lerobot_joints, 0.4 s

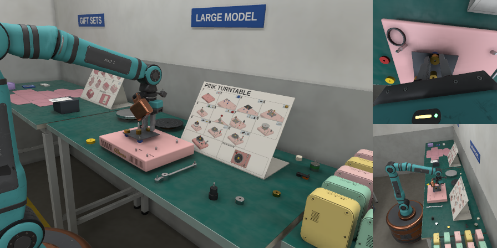R joints -43 -5 113 0 72 160, 449 362 84, 0 0 -100, 89 -46 0, 23. Base. Camera 579 -756 460, 2 95 -30, 100 -1 3
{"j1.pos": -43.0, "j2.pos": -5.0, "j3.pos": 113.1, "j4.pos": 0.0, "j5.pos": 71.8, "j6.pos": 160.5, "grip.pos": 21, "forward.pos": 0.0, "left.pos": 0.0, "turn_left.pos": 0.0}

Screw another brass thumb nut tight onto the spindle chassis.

{"j1.pos": -43.1, "j2.pos": -4.9, "j3.pos": 113.3, "j4.pos": 0.0, "j5.pos": 71.7, "j6.pos": 159.7, "grip.pos": 34, "forward.pos": 0.2, "left.pos": 0.1, "turn_left.pos": 0.0}
